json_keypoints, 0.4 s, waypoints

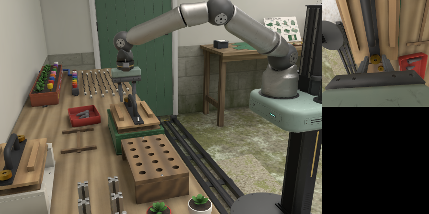R 681 -74 119, -1 0 -100, 100 -3 -1, 39. Camera 849 1090 486, -24 -91 -33, -96 26 -3
{"arm": {"points": [681.6, -74.2, 238.8, 651.4, -73.2, 118.9, 710.5, -75.3, 118.6]}}

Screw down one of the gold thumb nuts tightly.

{"arm": {"points": [681.0, -74.0, 239.6, 663.0, -98.1, 119.7, 698.7, -50.9, 119.5]}}
